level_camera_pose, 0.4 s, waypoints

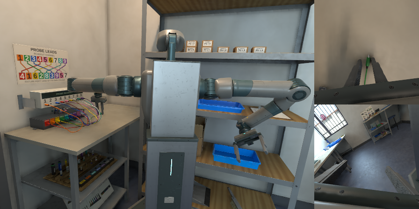R 508 415 803, -25 33 -91, -69 60 41, 128. L -516 421 1539, 1 98 21, 100 0 -6, 31. Base. Camera 1235, 1 20 98, 100 -4 0
R627604451475533409431560541128 L371605635501598521600500494031 B500500500

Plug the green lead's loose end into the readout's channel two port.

L371606635501598521600500494000
